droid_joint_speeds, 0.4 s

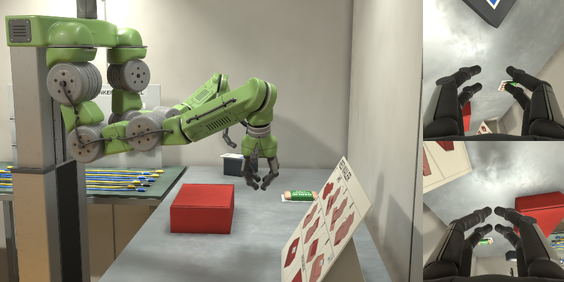R joints 4 15 76 25 136 155 -59, 580 -143 182, -1 34 -94, -100 1 1, 4, tips 18 -10 146, 18 9 147, -18 9 146, -18 -10 147. L joints 57 -4 81 43 146 147 -87, 420 533 166, 38 -15 -92, 89 33 31, 44, tips 18 30 146, 18 -30 147, -18 -30 146, -18 30 147. Torso joints 681. Base. Camera 741 -1498 531, -21 96 -17, 98 21 -1

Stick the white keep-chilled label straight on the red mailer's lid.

[0.00, 0.00, 0.00, 0.00, 0.00, 0.00, 0.00, 0.97, 0.000, 0.000, 0.000, 0.000, 0.000, 0.000, 0.000, 0.000, 0.000, 0.000, 0.000, 0.000, 0.42, 0.23, -0.07, -0.32, 0.18, -0.11, -1.00, 0.65, 0.000, 0.000, 0.000, 0.000, 0.000, 0.000, 0.000, 0.000, 0.000, 0.000, 0.000, 0.000, 0.000, 0.000, 0.000, 0.000]
